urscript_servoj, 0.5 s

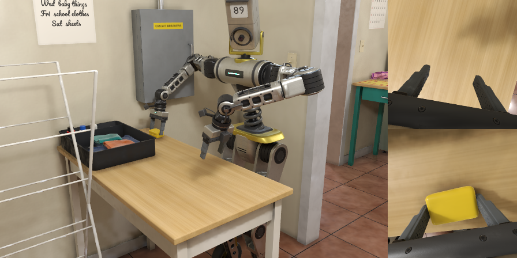R joints 85 114 -121 113 76 -44 -1, 231 -504 37, 22 1 -98, 8 -100 0, 82. L joints 104 61 -117 108 107 -59 -48, 421 218 156, 2 -35 -94, -100 -6 0, 80. Torso joints 471. Base. Camera 1257 1225 631, -57 -77 -28, -80 60 -1
servoj([1.4864, 1.9843, -2.1169, 1.9799, 1.3292, -0.7658, -0.0256]) # right
rq_move(66) # right
servoj([1.8126, 1.0587, -2.0504, 1.8862, 1.8723, -1.0249, -0.8318]) # left
rq_move(70) # left
set_torso([0.471])
set_base([0.000, 0.000, 0.0000])

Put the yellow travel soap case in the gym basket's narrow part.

servoj([1.5057, 2.0578, -1.9890, 2.0468, 1.3777, -0.9120, -0.0628]) # right
rq_move(72) # right
servoj([1.8090, 1.0577, -2.0519, 1.8849, 1.8705, -1.0212, -0.8329]) # left
set_torso([0.472])
